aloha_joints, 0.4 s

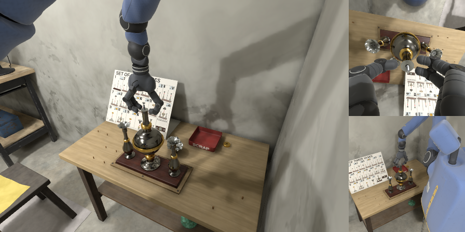R joints 28 129 -64 132 -44 6 75, 272 -700 1059, 5 0 -100, 86 51 5, 40, tips 0 -32 159, 15 31 160, -15 31 161. Torso joints 808. Base. Camera -375 -378 1493, 67 -50 -54, -61 -79 -2
[0.485, 2.243, -1.125, 2.309, -0.762, 0.107, 1.308, 0.26, 0.000, -0.032, 0.159, 0.015, 0.031, 0.160, -0.015, 0.031, 0.161, 0.808, 0.000, 0.000, 0.000]

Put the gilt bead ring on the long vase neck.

[0.488, 2.331, -1.079, 2.236, -0.789, 0.268, 1.136, 0.27, 0.000, -0.033, 0.159, 0.015, 0.032, 0.160, -0.015, 0.032, 0.160, 0.807, 0.000, 0.000, 0.000]
